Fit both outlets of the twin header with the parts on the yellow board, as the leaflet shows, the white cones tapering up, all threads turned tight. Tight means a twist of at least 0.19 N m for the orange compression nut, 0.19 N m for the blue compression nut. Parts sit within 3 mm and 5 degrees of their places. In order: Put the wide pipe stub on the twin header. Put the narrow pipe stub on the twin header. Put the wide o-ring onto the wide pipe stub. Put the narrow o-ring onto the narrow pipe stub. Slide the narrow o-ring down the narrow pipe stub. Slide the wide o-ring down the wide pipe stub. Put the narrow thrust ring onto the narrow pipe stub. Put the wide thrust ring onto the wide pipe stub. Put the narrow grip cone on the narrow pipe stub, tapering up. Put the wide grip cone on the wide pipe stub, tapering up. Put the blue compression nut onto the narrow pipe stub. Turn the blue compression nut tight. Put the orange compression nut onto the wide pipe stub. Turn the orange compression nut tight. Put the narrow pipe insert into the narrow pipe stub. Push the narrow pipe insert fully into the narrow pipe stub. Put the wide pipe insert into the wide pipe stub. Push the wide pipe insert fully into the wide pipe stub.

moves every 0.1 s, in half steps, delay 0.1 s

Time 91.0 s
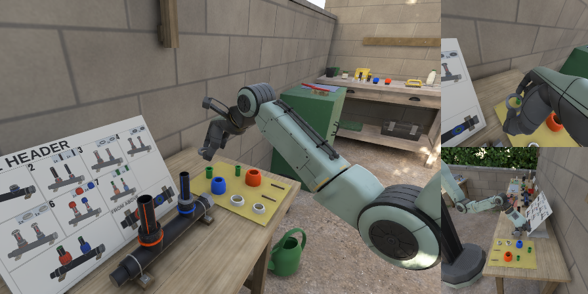C526 R488583404456590499495499600026t523525629i522587630m508553583r487549573e570566314

R459458408499504498500
R458460407500504500500
R460464405498504501500
R460472405497504500500
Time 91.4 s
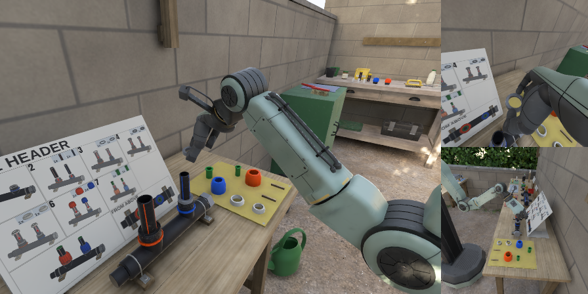C526 R480573384456590501499499600026t523525629i522587630m508553583r487549573e567567306

R457480402499504498500
R456488403499504498500
R458500407
R464510417498502501500
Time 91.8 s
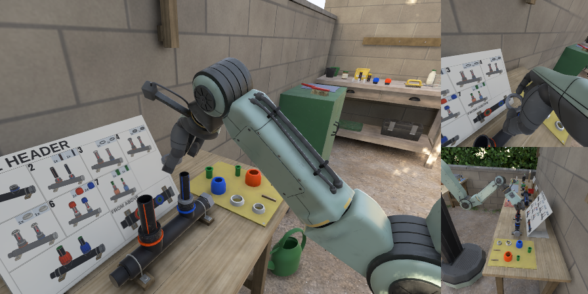C526 R471569363456590502503499600026t523525629i522587630m508553583r487549573e562568298

R474514437
R483512460
R493508483
hold
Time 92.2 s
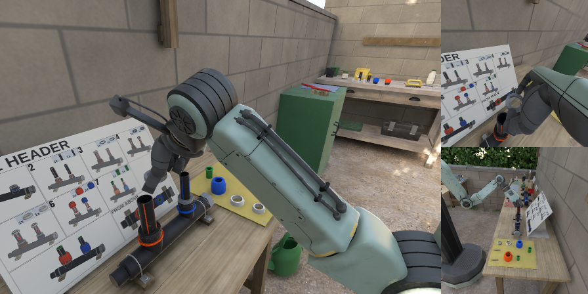C526 R466572351456590502504499600026t523525629i522587630m508553583r487549573e561569292

R500500500
hold
R498500497
R490506487
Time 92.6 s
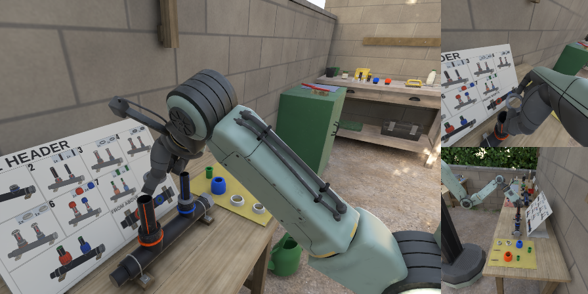C526 R466572351456590502504500600026t523525629i522587630m508553583r487549573e562569292

R485514476
R480522470
R481528471
R489530481
